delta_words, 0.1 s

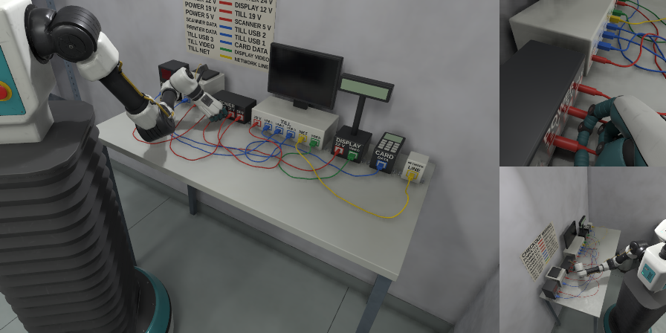R -109 679 1273, 16 88 45, 83 13 -54, 0, tips 18 37 106, 22 53 109, 7 43 65, -10 41 58, -21 41 53. Base. Camera 695, 2 59 81, 100 -3 0

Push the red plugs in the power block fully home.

R right 1 up 3 away 5 tipaway 0t500509495i498490494m500501499r500501498l500501498 B500500500
